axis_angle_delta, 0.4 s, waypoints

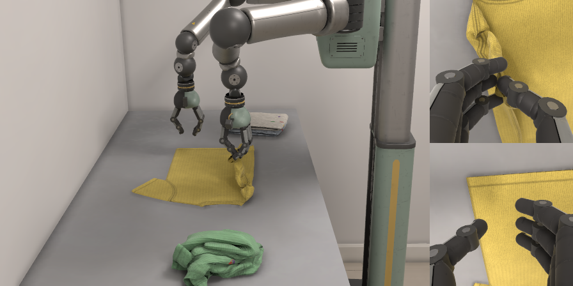R 570 -132 93, -1 -1 -100, -100 -7 1, 32, tips 0 -25 145, 23 24 146, 0 24 146, -23 24 146. L 368 186 127, -1 0 -100, 98 -19 -1, 0, tips 0 4 143, 23 -3 145, 0 -12 148, -23 -2 144. Base. Camera 200 1886 763, 13 -93 -33, -99 -13 -3

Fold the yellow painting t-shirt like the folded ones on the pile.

right position: 0.0 0.0 0.0; gripper: 3.2; thumb: 0.0 0.0 0.0; index: 0.0 0.0 0.0; middle: 0.0 0.0 0.0; ring: 0.0 0.0 0.0
left position: -3.3 -0.3 2.5; rotation: -0.18 0.04 0.98 0.5; thumb: 0.0 -0.6 -0.3; index: 0.0 0.0 0.0; middle: 0.0 1.0 -0.4; ring: 0.0 0.0 0.0
base: 0.0 0.0 0.0
